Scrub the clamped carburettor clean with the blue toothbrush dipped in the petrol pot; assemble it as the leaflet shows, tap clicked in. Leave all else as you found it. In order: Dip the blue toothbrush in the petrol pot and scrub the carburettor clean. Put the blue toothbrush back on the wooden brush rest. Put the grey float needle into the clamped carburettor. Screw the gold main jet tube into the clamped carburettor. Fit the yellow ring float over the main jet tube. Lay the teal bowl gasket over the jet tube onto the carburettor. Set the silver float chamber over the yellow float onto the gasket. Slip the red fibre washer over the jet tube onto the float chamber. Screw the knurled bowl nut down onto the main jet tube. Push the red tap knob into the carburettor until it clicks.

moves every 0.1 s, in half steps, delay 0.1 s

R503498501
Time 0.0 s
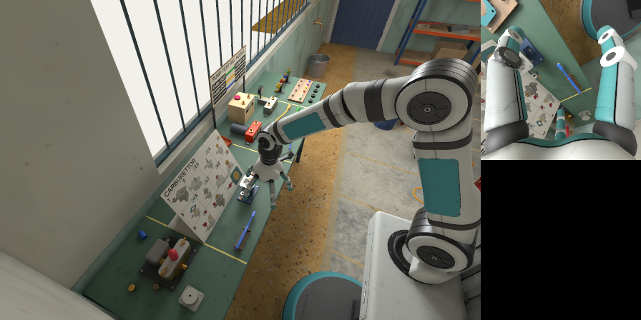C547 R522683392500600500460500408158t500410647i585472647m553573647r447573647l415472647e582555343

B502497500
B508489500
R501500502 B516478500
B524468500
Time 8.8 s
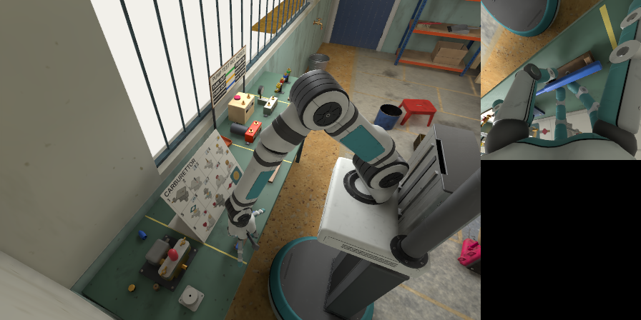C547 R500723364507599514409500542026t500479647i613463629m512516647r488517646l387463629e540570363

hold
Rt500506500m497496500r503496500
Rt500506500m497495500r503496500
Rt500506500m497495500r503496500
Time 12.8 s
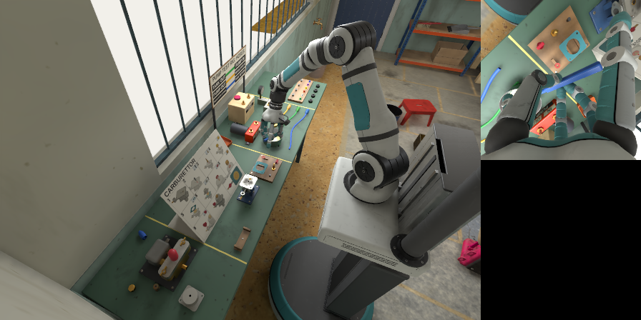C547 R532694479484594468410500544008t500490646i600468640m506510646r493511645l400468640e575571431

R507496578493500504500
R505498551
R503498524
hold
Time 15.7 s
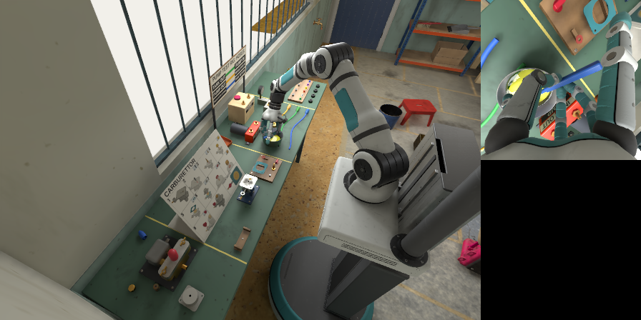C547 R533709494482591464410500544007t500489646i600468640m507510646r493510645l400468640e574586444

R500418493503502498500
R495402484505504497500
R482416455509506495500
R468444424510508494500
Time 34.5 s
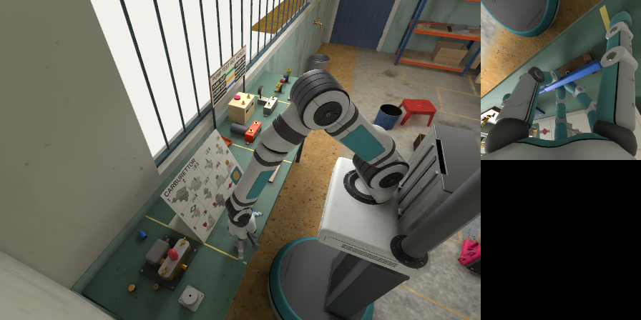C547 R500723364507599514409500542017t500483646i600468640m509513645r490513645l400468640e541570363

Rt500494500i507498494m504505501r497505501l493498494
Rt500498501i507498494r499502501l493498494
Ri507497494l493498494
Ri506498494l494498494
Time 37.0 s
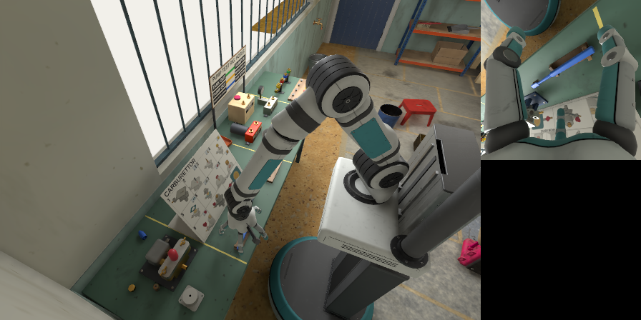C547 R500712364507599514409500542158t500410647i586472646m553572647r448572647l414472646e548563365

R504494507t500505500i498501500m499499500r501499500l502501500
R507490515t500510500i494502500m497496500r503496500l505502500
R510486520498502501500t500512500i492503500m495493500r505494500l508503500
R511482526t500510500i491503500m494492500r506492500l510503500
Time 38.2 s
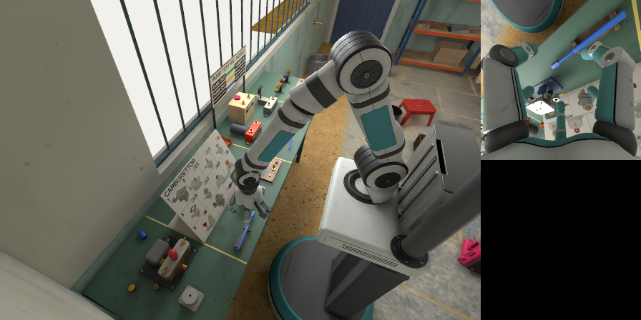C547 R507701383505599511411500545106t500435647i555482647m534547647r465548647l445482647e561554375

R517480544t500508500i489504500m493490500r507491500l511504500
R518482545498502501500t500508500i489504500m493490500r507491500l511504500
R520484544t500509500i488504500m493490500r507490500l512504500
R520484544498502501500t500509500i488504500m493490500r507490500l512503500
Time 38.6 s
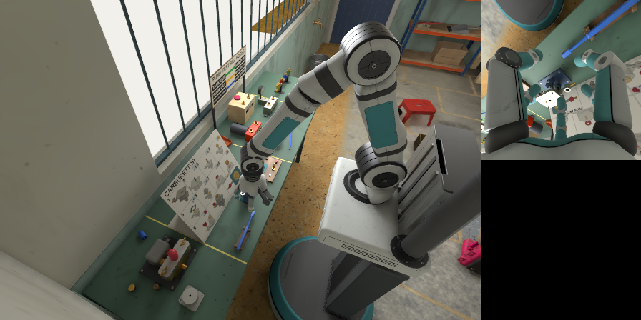C547 R511697392505599509411500546081t500445647i542487647m526536647r473537647l458487647e566552379

R519486547t500510500i488503500m493490500r507490500l512503500
R521488546500502500500t500511500i489503500m493490500r507490500l511503500
R521490546498504501500t500511500i489503500m493490500r507490500l511504500
R519492547t500511499i489504499m493490499r507490499l511504499
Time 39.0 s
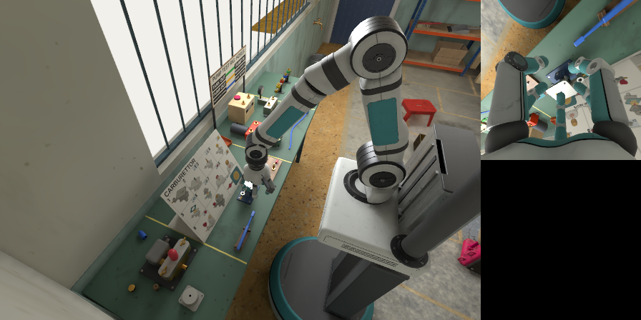C547 R515695402504600508412500548053t500458647i529490647m518524647r481526647l471490647e571550382

R519494547t500511499i488504499m493490499r507490499l512504499
R519496547498502501500t500511500i495502500m496495500r504495500l506502500
R519496547t500512500i495502500m497496500r503496500l505502500
R519498547t500512500i497501500r503496500l503501500
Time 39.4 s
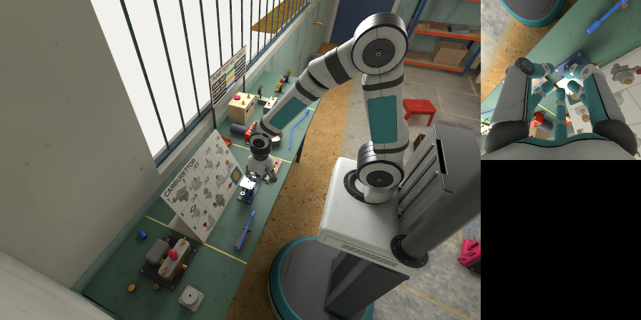C547 R518694413504600506413500549031t500472647i520494647m512516647r487518647l481494647e573550386

R519498547499502503500t500507499i499500499r502498499l502501499
R521498546t500508496i486504493m491488493r509487493l514504493
R521498546498502501500t500501500i499500500m499499500r501499500l501500500
R519498547t500501501m500501500r500501500l499500501
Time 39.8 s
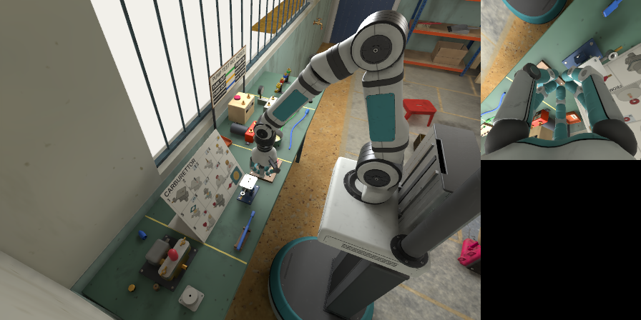C547 R522694423502600505413500550012t500482644i512496643m507509644r493510644l489496644e574550390

R519500547498502501500t500509496i490504494m493490493r507490493l511504494
R521500546t500499500i502500501m502503501r499502501l497499501
R521502546500502500500t500499501i501500501m501501501r499501501l499500501
R519504547498502501500t500500501i499501500m499500500r501499500l500501500
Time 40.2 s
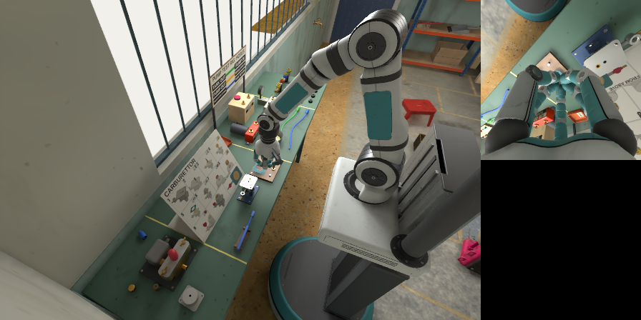C547 R526694433502600504414500551014t500482645i513495645m508511645r492511645l487495645e575551394

R518512545498502501500t500510495i487504492m492489492r508489492l512505492
R518520541498504501500t500500501i503499502m502503502r498503502l496499502
R515528533
R512534528499502503500m504506503
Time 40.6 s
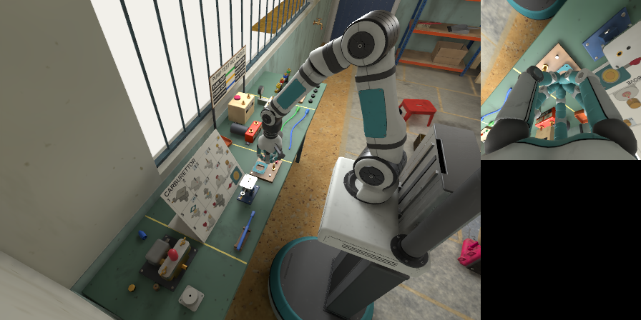C547 R529699442501600502415500553014t500484646i513495645m508511645r492512645l487496645e573554401

R509538518498502501500
R506538510498502501500
R504532502i501500500
R503526501
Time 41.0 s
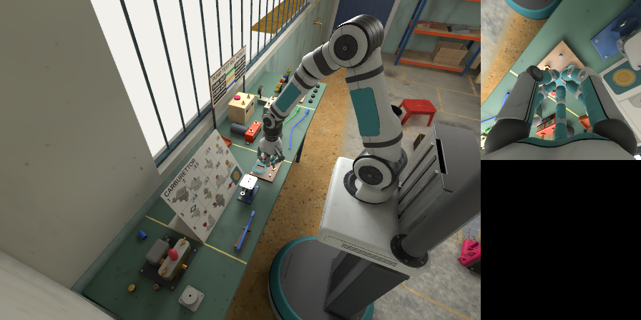C547 R530707445500600500416500554019t500483647i516495647m510514646r490514647l484495647e568558407

R502518499501502502500
R502512499
R503506498
hold
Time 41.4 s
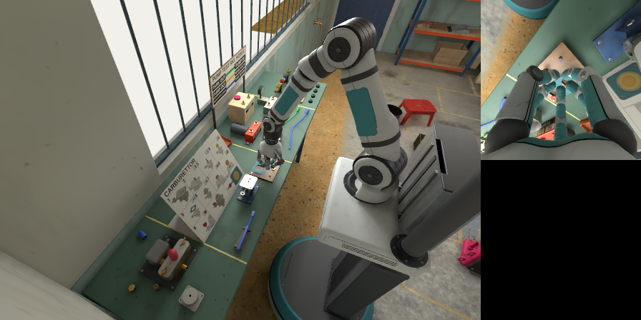C547 R530710444500600501416500554019t500483647i516495647m510514646r490514647l484495647e567559409

hold
hold
R507514489498500501500
R512532477
R512540477499500498500
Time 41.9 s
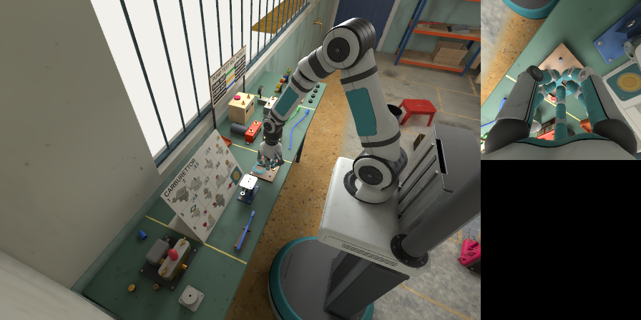C547 R531713443500600500416500554019t500483647i516495647m510514646r490514647l484495647e565561410

R507540484
R504538491
R502532496
R502518499
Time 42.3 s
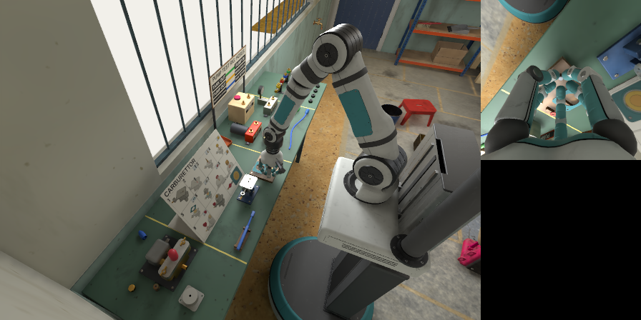C547 R532722440501600500416501554019t500483647i516495647m510514646r490514647l484495647e560566414

hold
hold
Rt500502500i498501500m499499500r501499500l502501500
R503498501t500505500i495502500m498496500r503496500l505502500
Rt500505500
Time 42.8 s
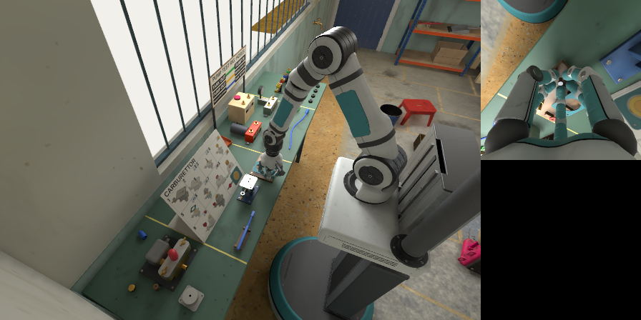C547 R532723440500600500416500554018t500484647i516495647m510514646r490513647l484495647e560566414

Rt500505500i495502500m497496500r503496500l506502500
Rt500505500i494502500m497496500r503495500l506502500
Rt500505500i494502500m497496500r503495500l506502500
Rt500506499i492502501m496495499r504494500l508502501
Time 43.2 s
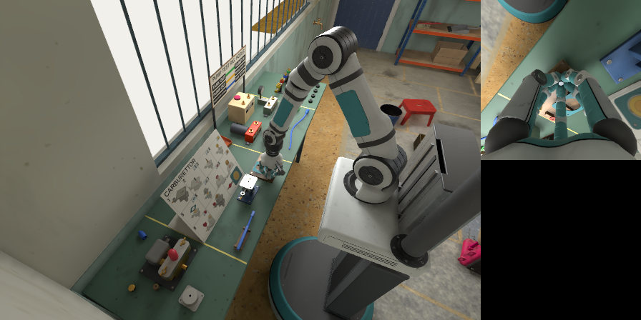C547 R532723440500600500416501554007t500489647i511497648m507510647r493509648l489497648e560566414

Rt500502499i496501498m498498499r503497498l506502499
Rt500505496i491503493m495494495r506493494l509503493
Rt500508495i486504489m492489492r508488490l513504489
Rt500510494i484505489m491488491r509487490l515505488
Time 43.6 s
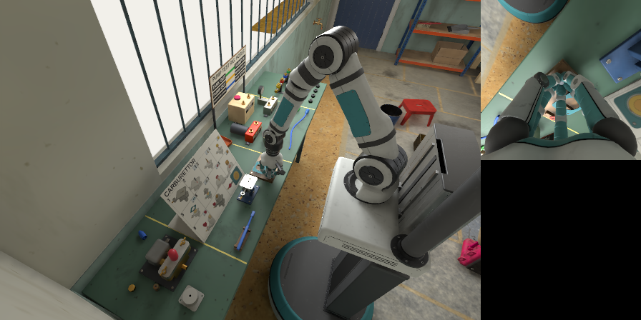C547 R532723440501600500416501554005t500491647i510497648m507509647r494508648l491497649e560566414

Rt500509495i485505490m492489492r508488491l514504490
hold
hold
R502478499i486505491
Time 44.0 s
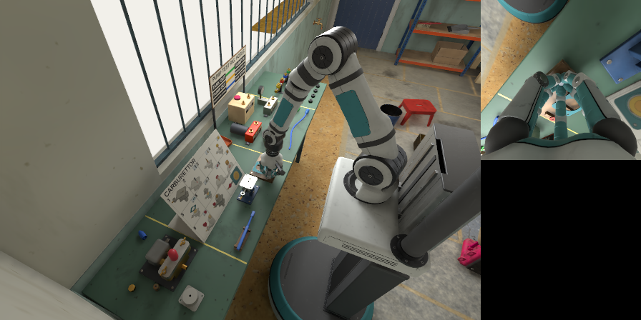C547 R532723440500600500416501554004t500491647i509497647m506508647r494508647l491497647e560566414

R499456498
R490436492
R479426480
R463426469
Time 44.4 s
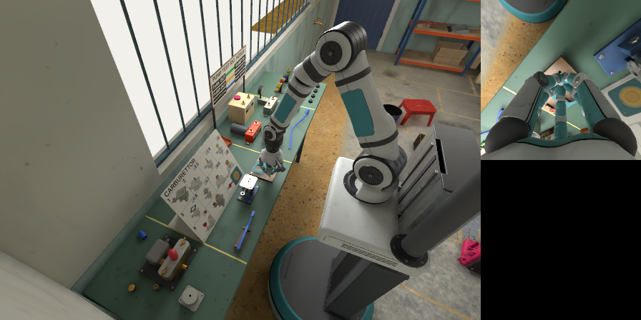C547 R530713439500600500416500554004t500491647i509497647m506508647r494508647l491497647e566558406

R447436459
R439446453
R435452450
R435464450
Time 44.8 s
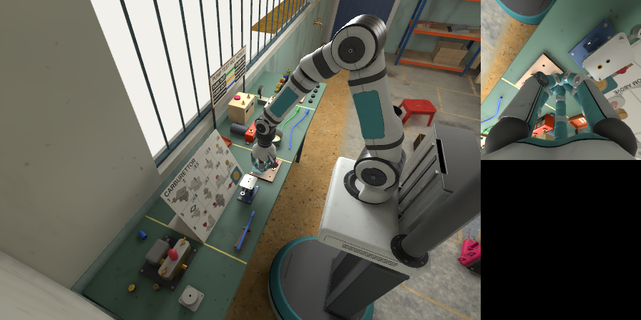C547 R518699429501600500416500554004t500491647i509497647m506508647r494508647l491497647e568554395

R443478455
R464504471
R486522488
R498518497498500501500
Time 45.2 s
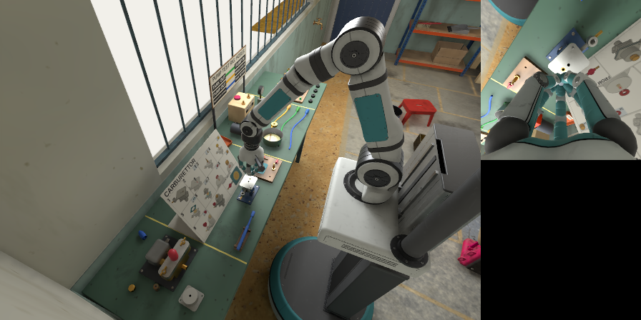C547 R508697421501600500416501554004t500491647i509497647m506508647r494508647l491497647e563555393

hold
hold
Rr509489492l513505492
R502500503
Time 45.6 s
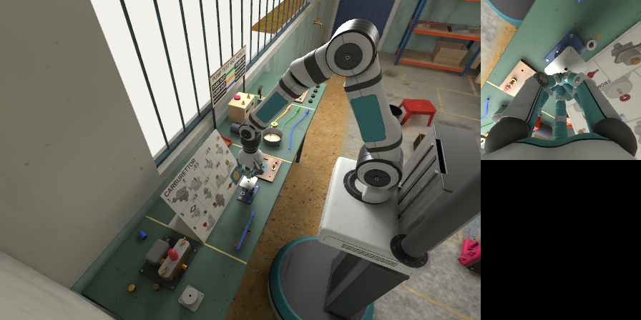C547 R507699421501600500416501554004t500491647i509497647m506508647r494508647l491497647e563556393

R502506503
R502512503
R503516501
R503516501
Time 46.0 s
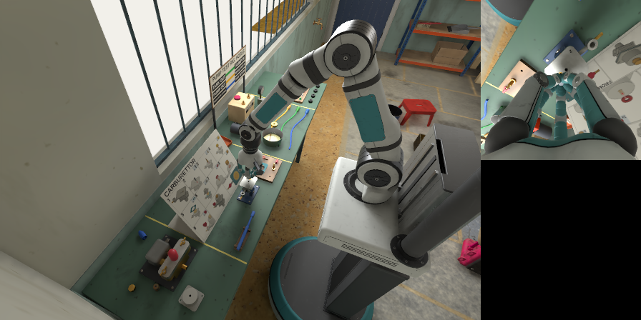C547 R507701421501600499416501554004t500491647i509497647m506508647r494508647l491498647e561557394

R503514501
R503512501
hold
hold
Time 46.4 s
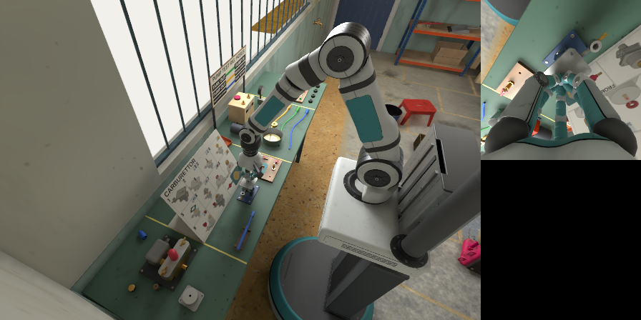C547 R507704421501600499416501554004t500491647i509497647m506508647r494508647l491498647e559558395

hold
Rt500504498i493503496m496494496r504494496l507502496
Rt500499500i499500500m500499500r500499500l501500500
Ri501500500m500501500r500501500l499500500
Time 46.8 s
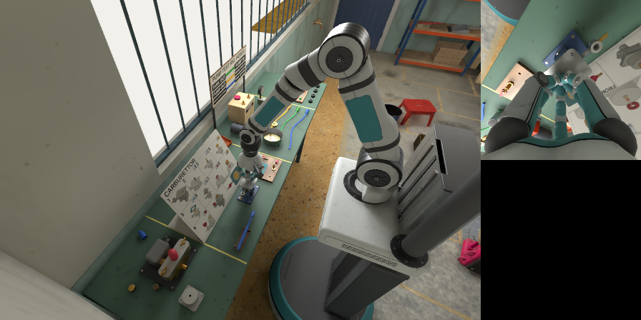C547 R507704421501600499416501554004t500491647i509497648m506509647r494508647l491497648e559558395

R503500501m500501500r500501500
Rt500500499i501500499m500501499r500501499l499500499
Rt500499499m501501499r499501499
Rt500495499i505498499m503504499r497504499l495498499
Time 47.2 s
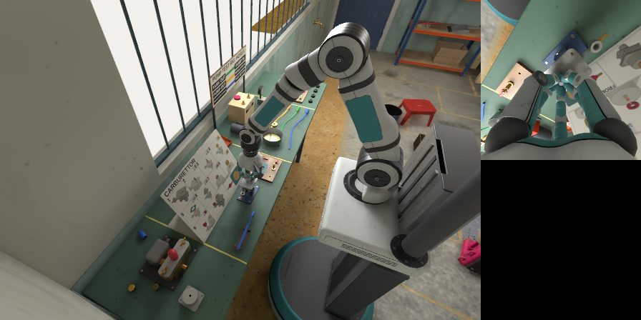C547 R507704421500600500416501554008t500489647i511497648m507510647r493510647l489497648e559558395

Rt500493500i507498499r496505499l493498499
Rt500495501i505498500m502502500r498503500l495498500
Rt500498500i502499500l498499500
Rt500501500
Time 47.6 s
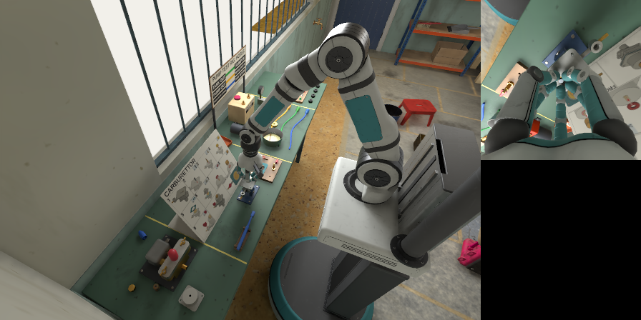C547 R507704421501600499416501554018t500483647i516495647m510513646r490514646l484495647e559558395

Rt500501500i499500500
hold
hold
R505480504t500498500i502500500m501501500r499501500l499499500
R512466512501498502500t500496500i503499500m502503500r498503500l497499500
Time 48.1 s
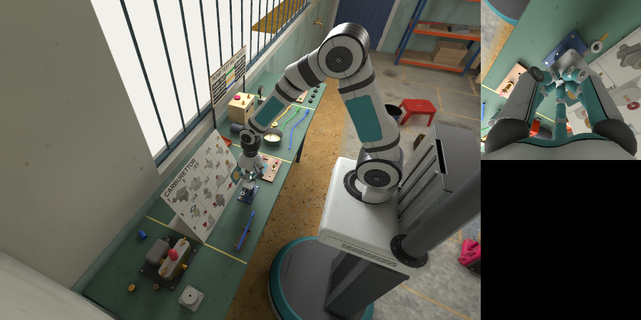C547 R508704421501600499416501554017t500484647i516495647m510513646r490514647l484495647e560557395

R530472534501496502500i503499500
R549488557500494500500
R557500571500494500500
R561506573500496500500
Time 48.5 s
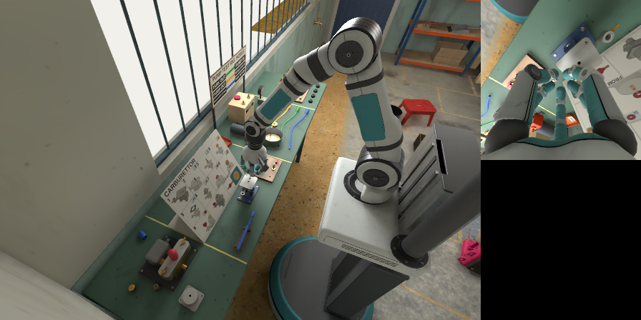C547 R515699430500600500414500551024t500480647i518494647m512516646r488516647l481494647e567555398

R561510573500496500500
R560510572500494500500
R557510568502494499500
R553508561502496499500
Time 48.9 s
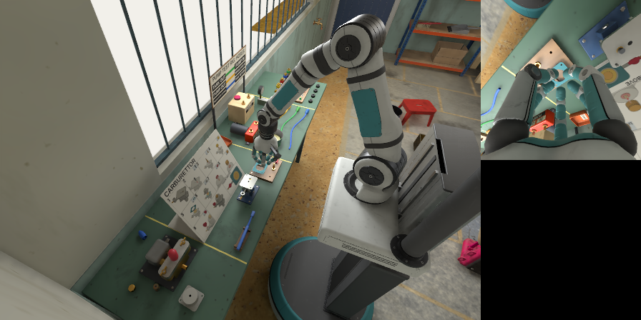C547 R527702446499600499412500548024t500480647i519494647m512516646r488516647l481494647e570556406

R542506547
R529504532502498499500
R515500517
hold
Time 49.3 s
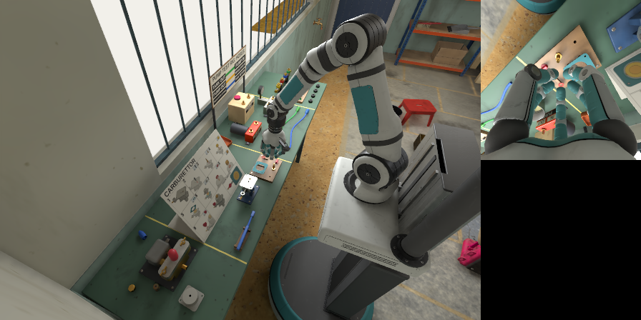C547 R535703456500600500411500546024t500480647i519494647m512516646r488516647l481494647e572558410

R502498499500500500500
hold
hold
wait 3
R501498497
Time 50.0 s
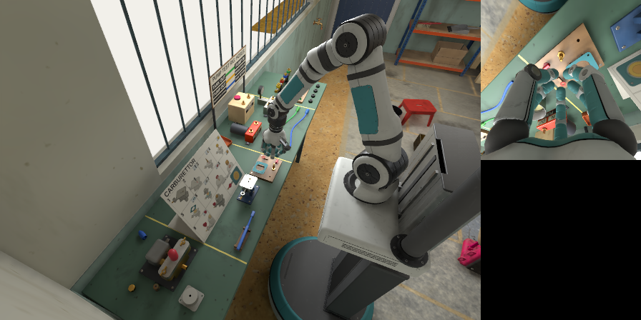C547 R535703456500600500411500546024t500480647i519494647m512516646r488516647l481494647e572558410

hold
hold
hold
R509516488
R515534475
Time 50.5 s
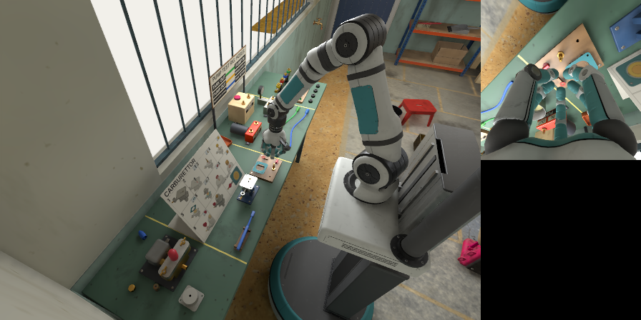C547 R535704455500600500411500546024t500480647i519494647m512516646r488516647l481494647e572558411

R513544476
R510544485
R505542492
R503542498
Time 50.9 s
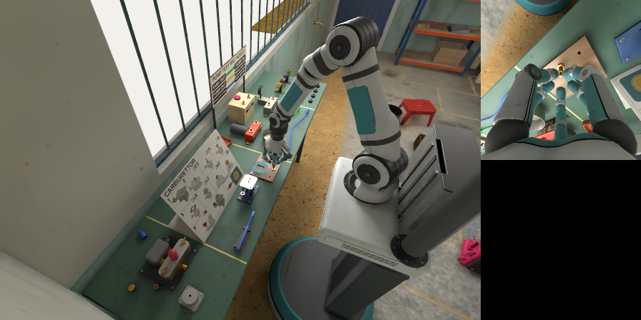C547 R537713451500600500411500546024t500480647i519494647m512516646r488516647l481494647e568562415

R502538499
R502532499
R502518499
R502506499
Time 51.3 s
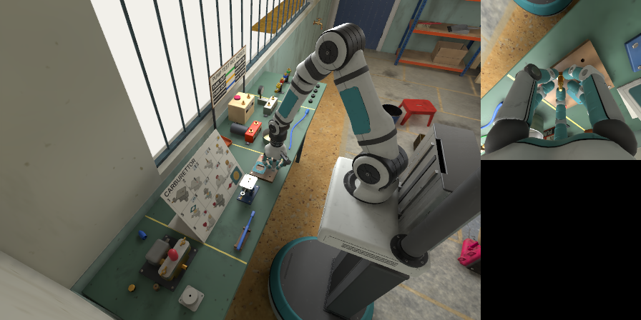C547 R537722451500600499411500546024t500480647i519494647m512516646r488516647l481494647e564566419

hold
Rt500502500i498501500m499499500r501498500l502501500
Rt500505500i495502500m497496500r503495500l505502500
hold
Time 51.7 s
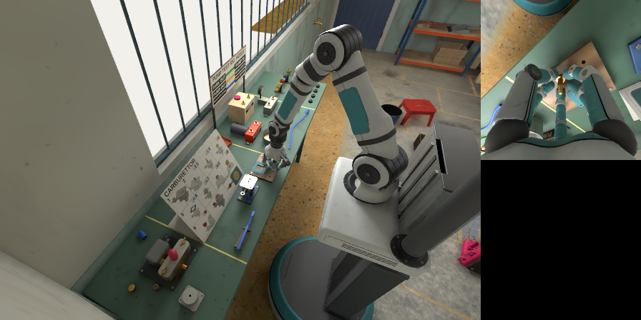C547 R537722451500600500411500546021t500482647i517494647m511515647r489515647l483495647e564566419

Rt500505500i495502500m497496500r504495500l505502500
Rt500505500i495502500m497496500r504495500l505502500
Rt500505500i495502500m497496500r504495500l505501500
Rt500505500i494502500m497496500r504495499l506501500
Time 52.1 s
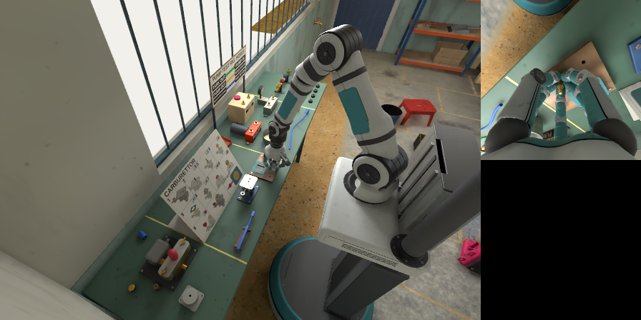C547 R537722451500600500411500546009t500488647i512496647m508511647r493510648l488496647e564566419

Rt500501500i493502500m496495500r502496500l506502500
Rt500500499i498500499m496495499r501498498l502501499
Rt500505497i493502495m497495496r505493495l507502495
Rt500511495i486504491m493490492r509488491l514505491
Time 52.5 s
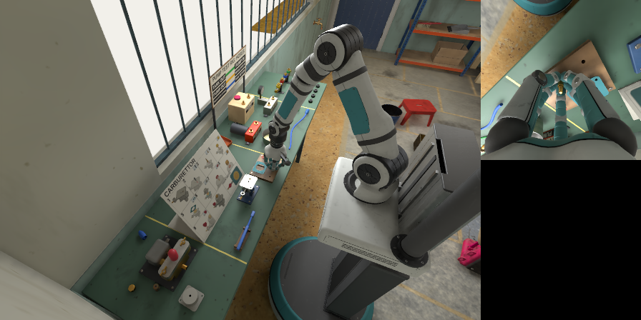C547 R537722451500600500411500546007t500488647i510496648m506508648r493509648l489496648e564566419

Rt500515492i480507487m490486488r512483487l520507487
Ri480507486m489485487r513482486l520507486
Rt500514492l520506487
Rm489485488
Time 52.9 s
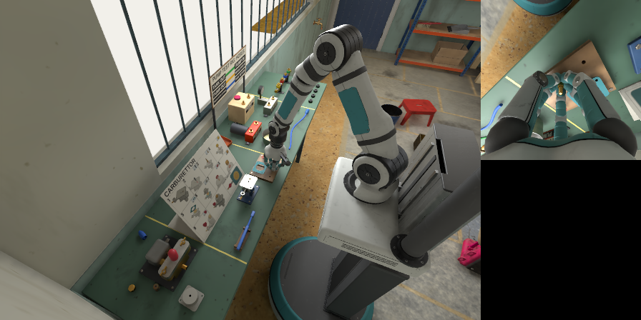C547 R537722451500600500411500546005t500490647i509497647m506508646r494509647l490497647e564566419

hold
hold
R501478497
R495454491
R479438473
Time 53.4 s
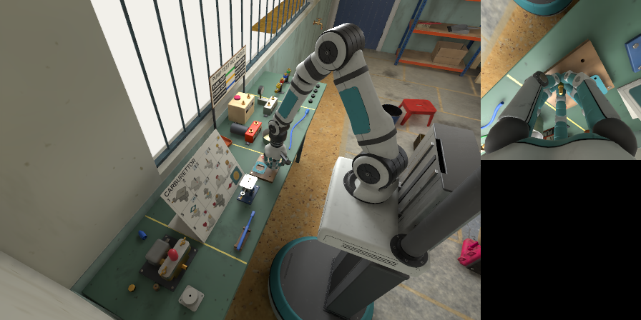C547 R537717450500600500411500546005t500490647i509497647m506508647r494509647l490497647e566563416

R463432457
R453430449
R448432445
R446436441
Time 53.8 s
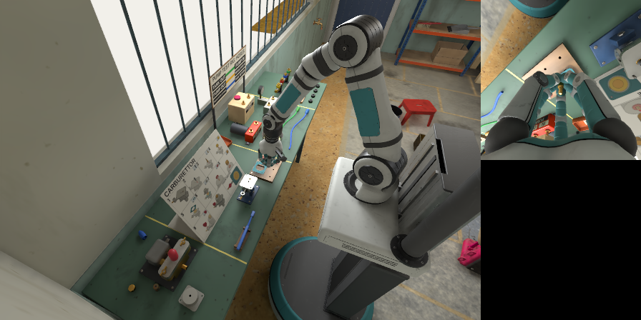C547 R527703440500600500411500546005t500490647i509497647m506508647r494509647l490497647e570555402

R445440440i481506487l520505487
R442448439
R440462436
R440488436
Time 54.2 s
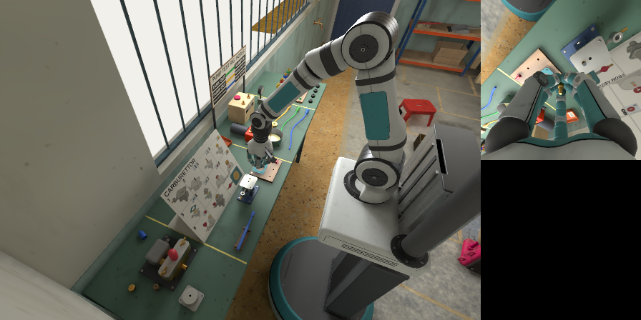C547 R514692426500600500411500546005t500490647i509497647m506508647r494509647l490497647e571552392

R447514443
R469530465
R489534486
R499522498
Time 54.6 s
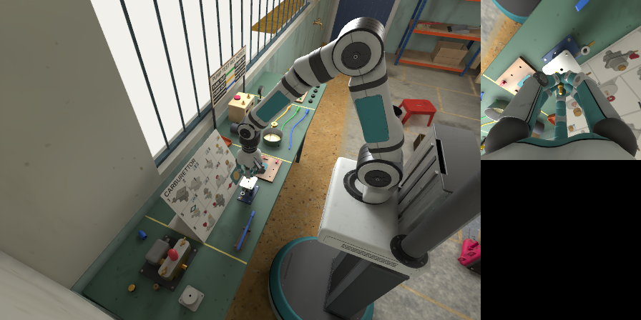C547 R506697417500600500411500546005t500490647i509497647m506508647r494509647l490497647e564555391

hold
hold
hold
hold
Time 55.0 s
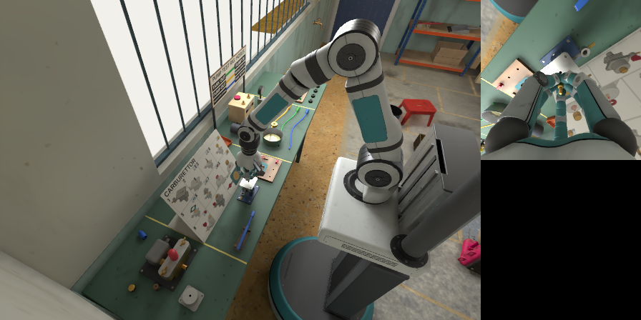C547 R506698417500600500411500546005t500490647i509497647m506508647r494509647l490497647e563555392

hold
R504498502t500514491m488486488r512482486l521504486
hold
R502498503
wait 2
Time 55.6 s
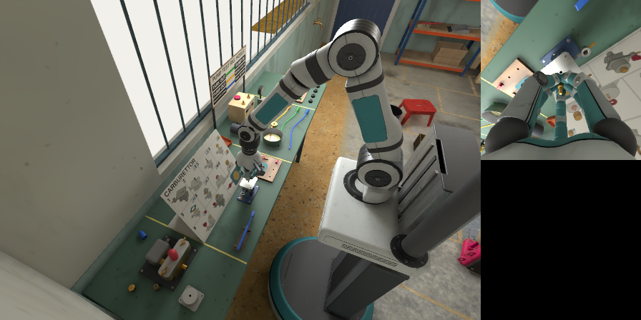C547 R506698418500600500411500546005t500490647i509498647m506509647r494508647l490497647e563555392

hold
R503508498
R503518498
R504520500
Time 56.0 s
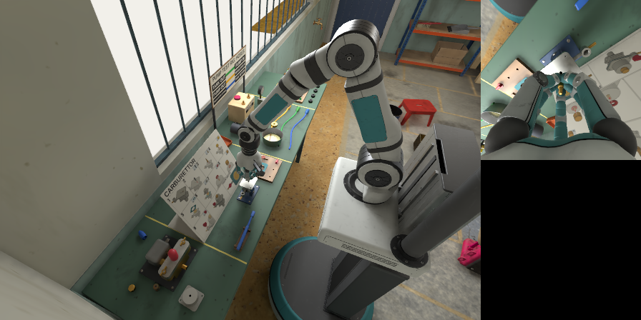C547 R506700417500600500411500546005t500490647i509498647m506509647r494508647l490497647e562556392

R503516501
R503508501
hold
hold
R503502501500540500500
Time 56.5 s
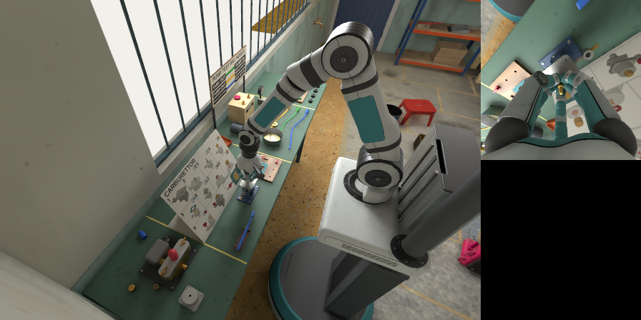C547 R506702417500600500411500546005t500490647i509498647m506509647r494508647l490497647e560557393

R503502501500582500500
R503502501500596500500t499514492i480505487m489486489l520505487
R503502501500598500500
R503502501500598500500
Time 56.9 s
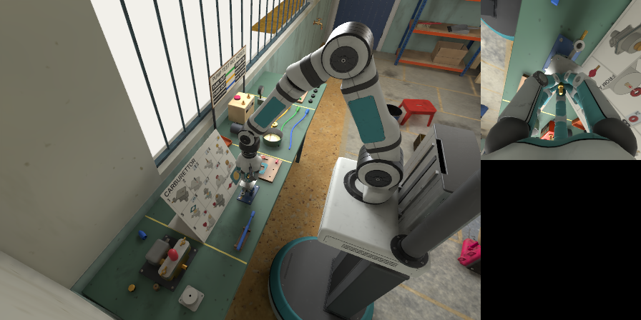C547 R506702417500600500450500586005t500490647i509497647m506508647r494508647l490497647e560557393

R503502501500598500500
R503502501500598500500
R503502501500598500500
R503502501500598500500
